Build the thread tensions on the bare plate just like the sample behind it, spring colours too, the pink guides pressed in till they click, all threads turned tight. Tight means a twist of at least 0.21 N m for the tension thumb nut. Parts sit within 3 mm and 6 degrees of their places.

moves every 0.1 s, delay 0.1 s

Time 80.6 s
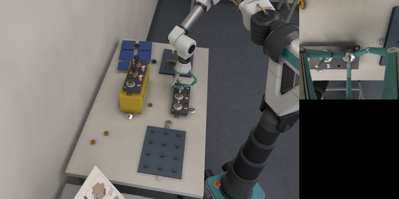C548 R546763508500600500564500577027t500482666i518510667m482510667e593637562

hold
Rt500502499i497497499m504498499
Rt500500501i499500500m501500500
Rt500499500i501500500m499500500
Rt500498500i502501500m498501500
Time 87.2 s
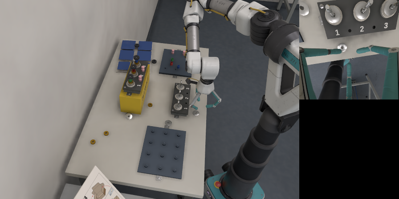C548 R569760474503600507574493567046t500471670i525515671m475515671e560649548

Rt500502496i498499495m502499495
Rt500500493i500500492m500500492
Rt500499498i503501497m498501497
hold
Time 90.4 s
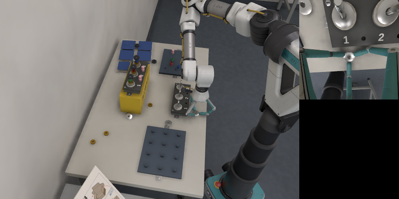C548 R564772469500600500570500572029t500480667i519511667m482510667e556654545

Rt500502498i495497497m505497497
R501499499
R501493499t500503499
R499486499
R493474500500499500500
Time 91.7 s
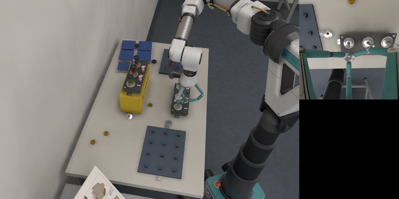C548 R545749472500600500565500576027t500481666i518510667m482509667e566644552

Rt500505497i493496497m507497497
Rt500506497i492496497m508496497
hold
R501499499i492495496
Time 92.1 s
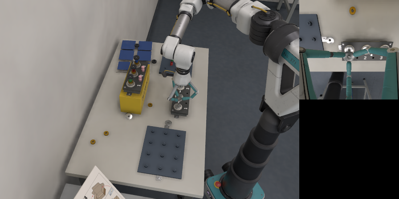C548 R540749473500600500564500577027t500481666i518510667m483510667e565644552

Rt500505497m508496496
R502501499
R502505500
R503510500
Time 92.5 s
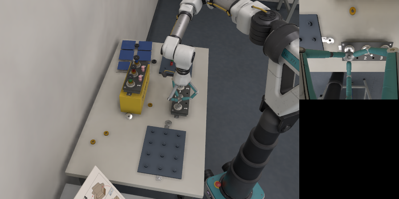C548 R540750473500600500564500576027t500481666i518510667m483509667e565645552

R502512500
R502516499
R501522499
R502526499e491504494
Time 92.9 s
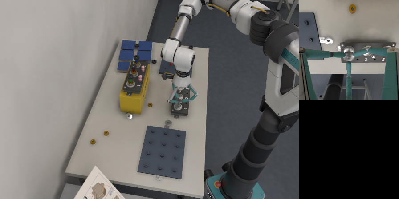C548 R541754473500600500565500576027t500481666i518510667m483509667e564646551

R502525499
R501518499
hold
hold
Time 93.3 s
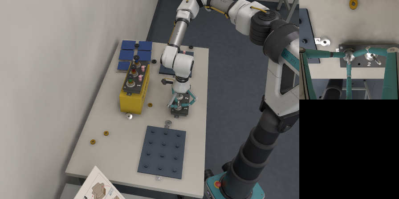C548 R541761473500600500564500576027t500481666i518510667m483510667e561647549

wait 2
Rt500504498i494496497m506497497
Rt500501499i498499499m502499499
Rt500499500i501500500m499500500
Rt500498500i501501500m499501500
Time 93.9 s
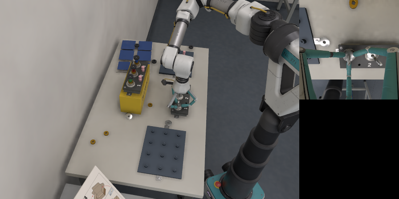C548 R541762473500600500564500576027t500481666i518510667m483509667e560647549

Rt500498500i502501500m498501500
Rt500495501i504503500m495503500
Rt500495501
Rt500496501i503502500m497502500
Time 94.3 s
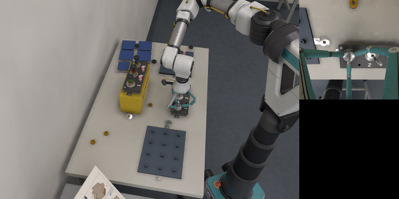C548 R541762473500600500564500576038t500475667i522513667m478512667e560647549

R501497499t500498501
R500488499
R498476498501501500500
R492467493501503501500
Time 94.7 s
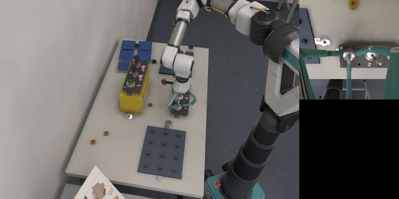C548 R540759473500600500565500576040t500474667i523513667m477513667e561646549

R485467487502505501500
R473478479502509502500
R463493473503512502500
R456505469504515503500
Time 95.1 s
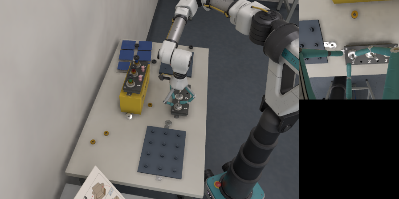C548 R531752467498600502572500569040t500474667i523513667m477513667e556646546

R455512468504515503500e456509462
R462516472503513503500e464509466
R472518479502510503500e474508473
R484514487
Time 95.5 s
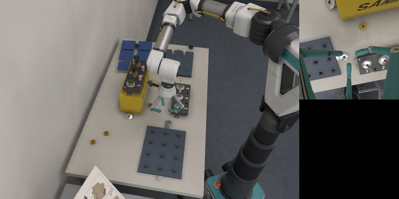C548 R519757459496600506581499559040t500474667i523513667m477513667e543649534

hold
R499502498
hold
hold
Rt500494504i505503504m495503504
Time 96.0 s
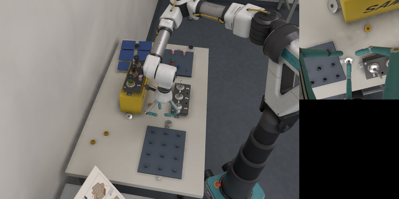C548 R517758458495600506582500558040t500474667i523513667m477513667e541650532

Rt500489519i509506519m490506519
Rt500482530i512507530m488507530
Rt500490523i507504522m493505522
Ri506503512m494504512
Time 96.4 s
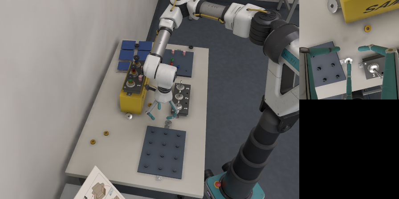C548 R517758458495600506582500558073t500456697i537521696m463521696e541650532

Rt500498503
hold
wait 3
R501502499
R501508498
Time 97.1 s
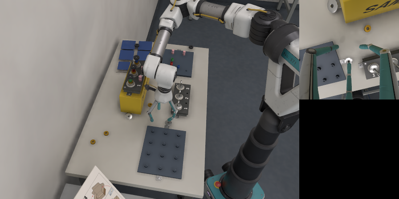C548 R517758458495600506582500558080t500454700i540523700m460523699e541650532

R501513498
R501514498
R501510499
hold
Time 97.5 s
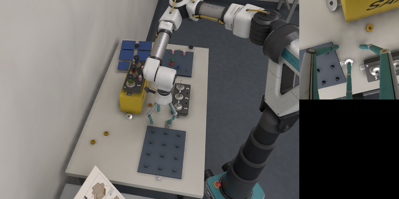C548 R517763458495600507582500558080t500454700i540523700m460524699e540652531

R503502503
R506501509
R507500512
R506498510m499501501
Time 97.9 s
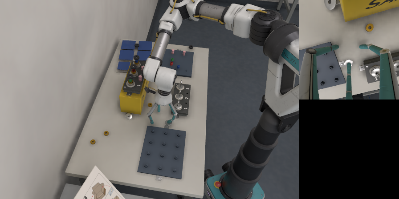C548 R518763460496600506582500558079t500454700i540523700m460522699e542652532

R505495504
R505492499
R509490496
R514489493
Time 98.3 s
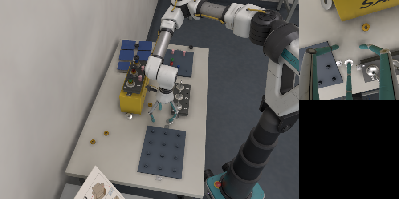C548 R520761460495600506582500558080t500454700i540523700m459523700e543651534

R516491493
hold
hold
hold
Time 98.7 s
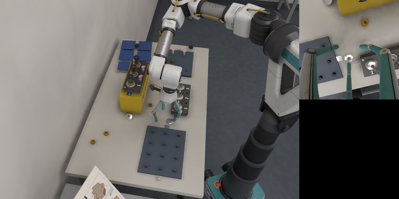C548 R523760459495600506582500558080t500454700i540523700m459523700e543651534

hold
Rt500503500i498499500m503499500
Rt500508488i493496487m507496488
Rt500512477i490494477m511494477
Rt500512471i490494471m510494470
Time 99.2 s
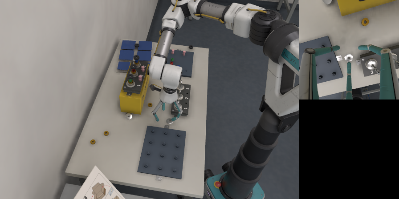C548 R523760459495600506582500558060t500463687i531518687m469518688e543651534

Rt500511481i491495481m509495480
Rt500505498i494497497m505497498
Rt500500498i501500498m500500498
Rt500504497i497498497m504498497
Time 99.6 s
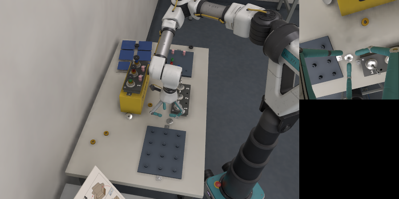C548 R523760459495600506582500558042t500472671i523513671m477513672e543651533

Rt500513491i487493491m513492490
Rt500501499i499500499m500500499
R503499499
R508503497498499498500i507504503
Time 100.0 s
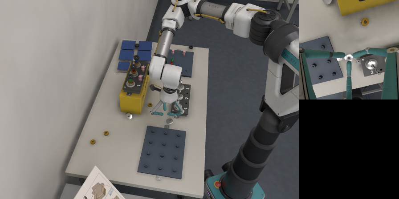C548 R523760459495600506582500558035t500476667i520512666m480512666e543651533

R513507495496497497500
R517511493495496496500
R516512493495496497500
R512509495496497498500
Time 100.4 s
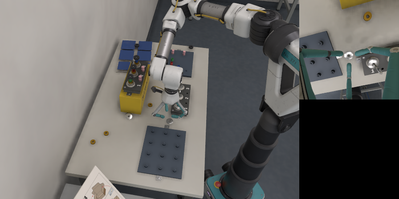C548 R528763457499600501579500561039t500474667i522513667m477513667e543652534

hold
hold
R502499499
hold
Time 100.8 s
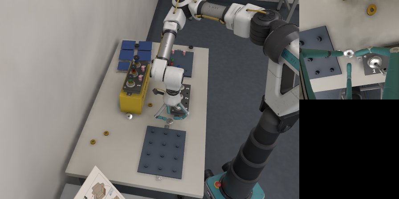C548 R529764456500600500579500562039t500474667i522513667m477513667e544653535

hold
R502505498
R502512498
R503518497
R502519498e496506494
R502516498e496503495
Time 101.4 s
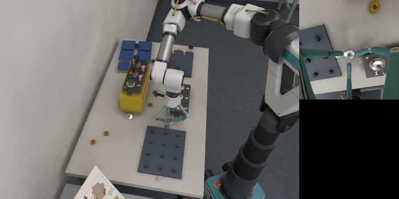C548 R530769456500600500579500562039t500474667i522513667m477513667e543655533

R502512499500500500500e498503497
hold
hold
R501500500
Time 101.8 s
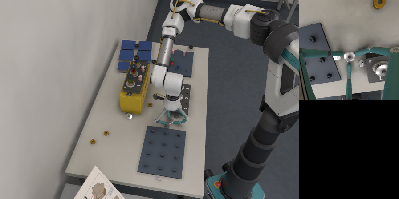C548 R530772456500600500579500562039t500474667i522513667m477513667e542655532

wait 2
Rt500504500i496498500m504498500
hold
Rt500504500i496497500m504498500
Rt500504500i496497500m504498500
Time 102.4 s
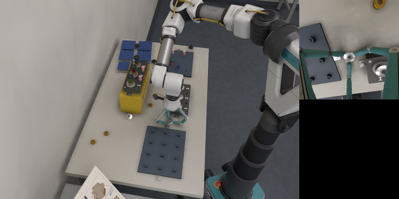C548 R530772456500600500579500562031t500478667i519511667m481511667e542655532

Rt500504500i501500500m499500500
Rt500499500i499500499m501499499
Rt500501499i496498498m504498498
Rt500502499i494497498m505497498
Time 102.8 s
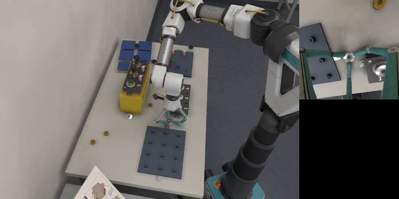C548 R530772456500600500579500562030t500480667i519511667m481511667e542655532

R501496499
R501490499
R502479502t500502499m505498498
R504467506500499500500t500504498i495497498m506497498
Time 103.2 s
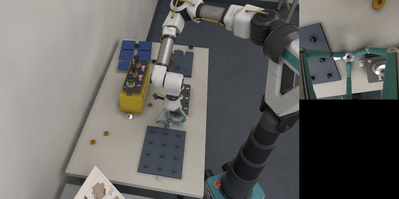C548 R530771456500600500579500562028t500480667i517510667m481510667e542655533

R507456514500497500500t500503498i496498498m505498498
R511450524500495500500
R514449532500494500500i496497498
R518452539500493500500
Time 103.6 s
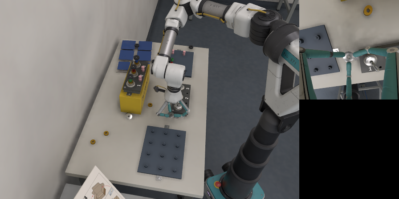C548 R531758461500600500577500564028t500481666i517510667m481510667e551648542

R520461545501492500500
R522472551501491499500
R523483554501491499500
R523490554500491499500
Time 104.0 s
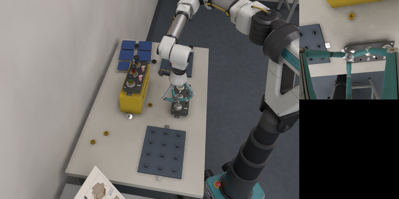C548 R538745478500600500570500571028t500480666i517510667m481510667e571643555

R520499545500492500500
R514509532
R508514517501497500500
hold
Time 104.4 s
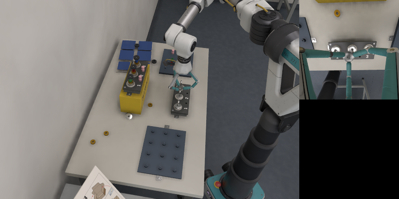C548 R543746489500600499565501576028t500480666i517510667m481510667e585640560

R502505502
hold
hold
hold
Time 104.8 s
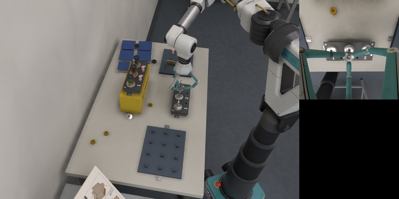C548 R544749491500600500564500576028t500480666i517510667m481510667e585640560

hold
hold
hold
R500499498
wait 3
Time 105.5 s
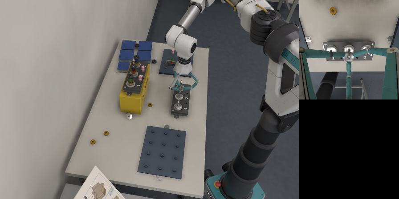C548 R543749490500600500564500576028t500480666i517510667m481510667e584640560

hold
R502503501
R502508502i497496498m505497497
R503511502
R502513501
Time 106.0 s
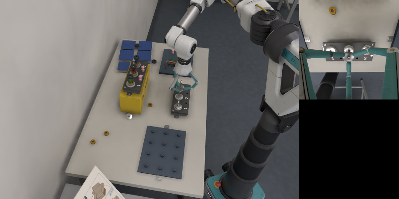C548 R543751491500600500565500576028t500480666i517509667m482510667e584640560

R502519499
R501525499
R501526498
R501523499
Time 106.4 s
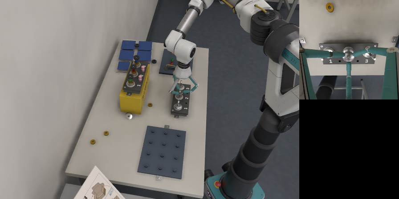C548 R544758491500600500565500576028t500480666i518509667m482510666e580641559

R502515499
hold
hold
hold
